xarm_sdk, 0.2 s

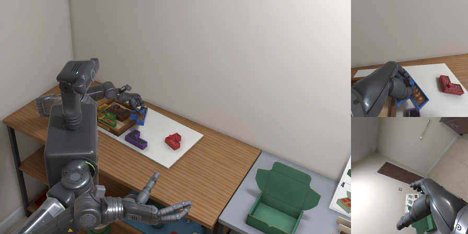R 267 -431 636, 78 60 16, 62 -76 -20, 96, tips 15 -12 123, 21 106 124, 4 106 125, -13 107 122, -28 104 102. L 283 581 138, 51 -32 -80, -54 -84 -1, 3, tips 15 -34 124, 16 -60 125, 7 -45 63, -10 -43 56, -22 -41 51. Base. Camera 106 -1195 1474, 16 78 -61, 99 -14 7
right.set_servo_cartesian([267.5, -431.4, 636.0, -51.2, -75.1, -90.5])
right.set_gripper_position(850)
right.move_thumb(14.9, -12.0, 123.1)
right.move_index(21.1, 105.6, 124.2)
right.move_middle(3.9, 106.3, 125.3)
right.move_ring(-12.5, 106.7, 121.6)
right.move_little(-28.2, 104.4, 102.2)
left.set_servo_cartesian([283.0, 581.4, 138.2, -179.5, -36.8, -33.2])
left.set_gripper_position(30)
left.move_thumb(15.1, -34.2, 124.3)
left.move_index(15.9, -59.7, 125.0)
left.move_middle(6.5, -45.4, 62.8)
left.move_ring(-9.9, -43.2, 55.6)
left.move_little(-21.6, -41.3, 51.0)
base.move(0.0, 0.0, 0.0)

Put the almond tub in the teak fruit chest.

right.set_servo_cartesian([267.4, -431.5, 635.8, -51.3, -75.0, -90.4])
left.set_servo_cartesian([250.5, 597.1, 138.1, -180.1, -36.0, -42.6])
left.set_gripper_position(0)
left.move_thumb(17.3, -45.9, 120.5)
left.move_index(17.6, -48.7, 121.1)
left.move_middle(6.5, -44.9, 63.0)
left.move_ring(-10.2, -42.7, 55.7)
left.move_little(-21.0, -40.9, 51.6)
